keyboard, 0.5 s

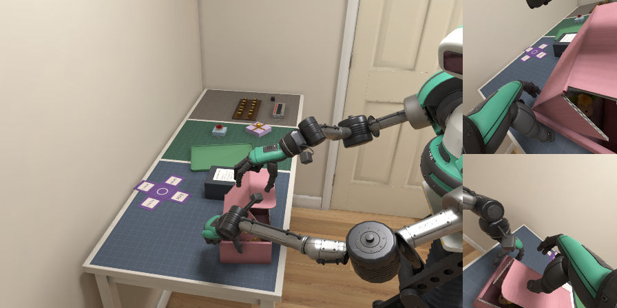R 52 642 904, -26 97 0, -96 -26 5, 66, tips 15 6 125, 24 87 125, 6 87 125, -10 41 66, -21 39 59. L -25 813 863, 21 95 22, 71 0 -71, 85, tips 15 4 125, 24 -97 125, 6 -97 125, -10 -40 66, -21 -39 59. Base. Camera 888, -1 51 86, 100 2 0

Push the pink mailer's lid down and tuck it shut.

R> d6 f11 l1
